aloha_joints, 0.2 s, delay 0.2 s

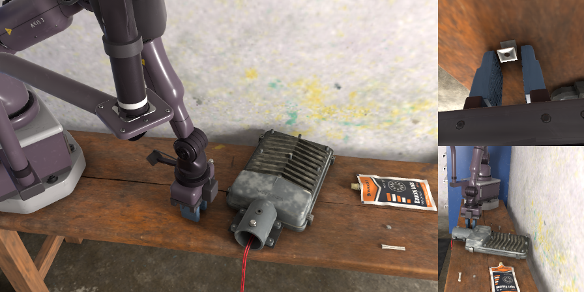R joints 49 55 -7 103 15 23 -4, 233 -326 16, 0 0 -100, 88 47 0, 24. Camera -66 -794 695, 46 58 -67, 79 -61 0
[0.849, 0.964, -0.122, 1.790, 0.254, 0.407, -0.075, 0.25]

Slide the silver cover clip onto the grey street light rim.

[0.854, 0.961, -0.112, 1.796, 0.244, 0.394, -0.096, 0.25]
